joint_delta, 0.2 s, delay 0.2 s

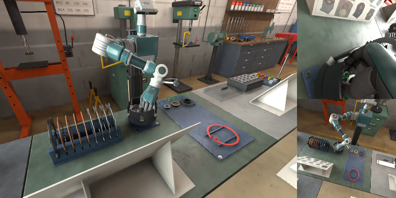R joints 106 39 -122 101 -113 90 -67, 556 -224 78, -13 -11 -99, 61 -79 1, 20, tips 15 29 124, 23 64 124, 6 64 125, -10 41 63, -21 39 56. Torso joints 696. Base. Camera 1120 -559 524, -75 44 -49, 50 87 2

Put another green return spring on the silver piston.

R526505514499522519475503t500500500i501507501m500500500r500500502l500500504 B500500500
